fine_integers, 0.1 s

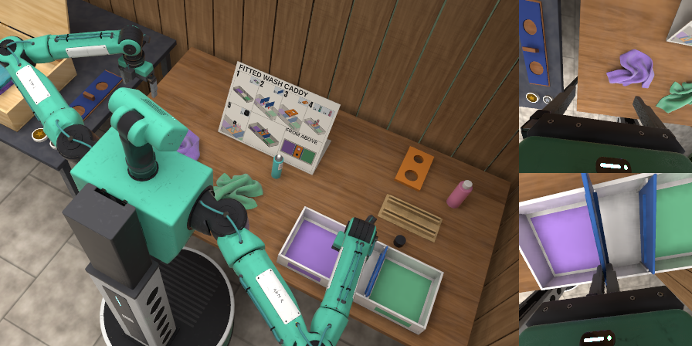R 255 -579 132, 4 0 -100, 0 -100 0, 5. L 425 311 275, -1 0 -100, -1 -100 0, 110. Base. Camera -463 -546 1562, 51 21 -84, 47 -88 6
25476,-57918,13244,-31367,-63,-688,527,42485,31052,27491,-31404,133,127,11000,0,0,0

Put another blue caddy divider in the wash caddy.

25449,-57927,12664,-31368,-7,-811,0,42456,31054,27500,-31409,133,127,11000,12,-14,3
